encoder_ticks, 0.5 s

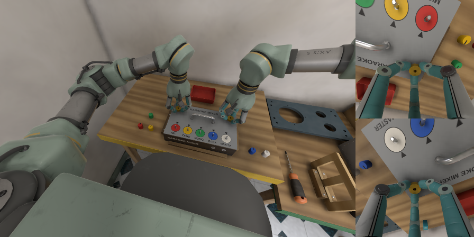R joints 111 26 -115 105 -100 84 -164, 475 -109 75, 0 0 -100, 84 54 0, 20, tips 0 -18 146, 16 8 146, -15 9 146. L joints 79 28 -70 106 -147 136 163, 474 115 74, 0 0 -100, -76 65 0, 20, tips 0 19 146, 16 -9 146, -14 -10 146. Torso joints 266. Base. Camera 100 19 494, 59 16 -79, 25 -97 0
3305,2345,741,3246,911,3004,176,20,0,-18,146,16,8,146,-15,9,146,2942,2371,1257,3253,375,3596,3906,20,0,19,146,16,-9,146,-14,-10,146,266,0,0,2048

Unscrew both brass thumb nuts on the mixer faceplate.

3293,2352,762,3247,895,3025,531,29,0,-23,146,20,10,146,-18,11,146,2988,2379,1193,3252,455,3515,3607,28,0,24,146,19,-10,146,-17,-11,147,266,0,0,2048
